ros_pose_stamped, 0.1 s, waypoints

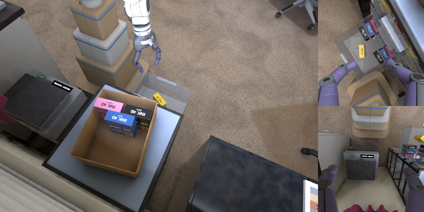R 282 14 666, 0 0 -100, 0 100 0, 126, tips 0 -74 146, 0 74 147. L 293 492 452, 12 22 -97, 87 -48 0, 56, tips 0 38 146, 0 -35 146. Camera 736 716 1028, -44 -16 -88, -42 91 4
right_pose: {position: {x: 0.2823, y: 0.0144, z: 0.6662}, orientation: {x: 0.000, y: -1.000, z: 0.001, w: 0.001}}
right_gripper: {position: 0.1261}
right_thumb: {thumb_x: 0.0000, thumb_y: -0.0744, thumb_z: 0.1461}
right_index: {index_x: 0.0000, index_y: 0.0736, index_z: 0.1467}
left_pose: {position: {x: 0.2926, y: 0.4920, z: 0.4525}, orientation: {x: -0.855, y: -0.503, z: -0.107, w: 0.064}}
left_gripper: {position: 0.0563}
left_thumb: {thumb_x: 0.0000, thumb_y: 0.0378, thumb_z: 0.1460}
left_index: {index_x: 0.0000, index_y: -0.0351, index_z: 0.1464}

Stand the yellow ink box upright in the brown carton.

right_pose: {position: {x: 0.2822, y: 0.0144, z: 0.6662}, orientation: {x: 0.000, y: -1.000, z: 0.001, w: 0.001}}
left_pose: {position: {x: 0.2916, y: 0.4935, z: 0.4476}, orientation: {x: -0.849, y: -0.513, z: -0.109, w: 0.066}}
left_gripper: {position: 0.0588}
left_thumb: {thumb_x: 0.0000, thumb_y: 0.0384, thumb_z: 0.1461}
left_index: {index_x: 0.0000, index_y: -0.0372, index_z: 0.1464}
